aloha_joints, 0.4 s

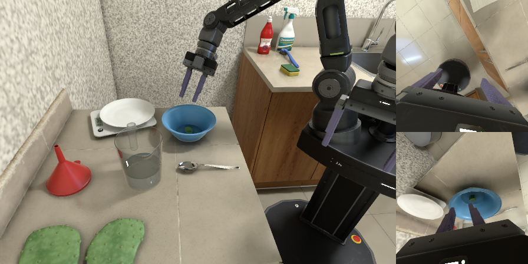R joints 89 -3 18 108 34 51 66, 324 -592 113, 55 3 -84, -31 93 -17, 38. L joints -62 24 -20 94 -7 77 45, 386 -66 203, 0 0 -100, 0 -100 0, 110. Torso joints 571. Camera 914 -93 537, -64 -48 -60, -63 78 4
[-1.079, 0.415, -0.351, 1.643, -0.120, 1.348, 0.780, 1.00, 1.545, -0.050, 0.311, 1.890, 0.602, 0.898, 1.147, 0.35, 0.571]

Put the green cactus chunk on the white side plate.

[-1.079, 0.415, -0.351, 1.643, -0.120, 1.348, 0.780, 1.00, 1.532, -0.067, 0.317, 1.943, 0.571, 0.936, 1.350, 0.35, 0.571]
